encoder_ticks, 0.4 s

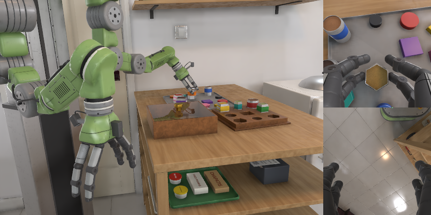R joints 10 -22 71 68 109 160 8, 451 -265 927, 0 0 -100, -1 100 0, 126, tips 18 -74 147, 18 74 147, -18 74 147, -18 -74 147. L joints 86 -4 69 36 59 -97 62, 241 726 915, 51 27 -82, 47 -88 0, 24, tips 18 20 145, 18 -19 144, -18 -28 146, -18 27 147. Torso joints 725. Base. Camera 830 -648 1226, -49 83 -27, 87 50 -4
2167,1801,2855,2820,3291,3868,2143,126,18,-74,147,18,74,147,-18,74,147,-18,-74,147,3026,1998,2833,2452,2722,942,2749,24,18,20,145,18,-19,144,-18,-28,146,-18,27,147,725,0,0,2048

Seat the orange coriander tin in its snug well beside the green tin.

2168,1802,2854,2820,3291,3868,2143,126,18,-74,147,18,74,147,-18,74,147,-18,-74,147,2971,1943,2945,2479,2716,887,2876,33,18,24,147,18,-25,146,-18,-23,147,-18,25,146,725,0,0,2048
